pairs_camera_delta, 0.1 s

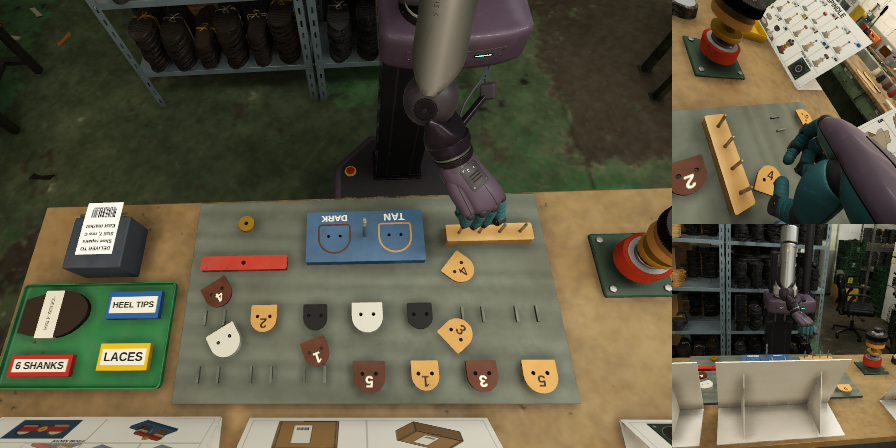R 240 -19 692, 11 44 89, 64 66 -41, 6, tips 18 32 106, 18 62 108, 6 43 74, -10 40 66, -22 39 59. Base. Camera 1634, -7 -39 -92

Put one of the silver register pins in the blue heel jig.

position x=+0 y=+5 z=+13 rotation rx=+0.0 ry=+0.0 rz=+0.1 thumb thumb_x=+0 thumb_y=+0 thumb_z=+0 index index_x=+0 index_y=+0 index_z=-1 middle middle_x=+0 middle_y=+0 middle_z=+0 ring ring_x=+0 ring_y=+0 ring_z=+0 little little_x=+0 little_y=+0 little_z=+0 | base forward=+0 left=+0 turn_left=+0.0
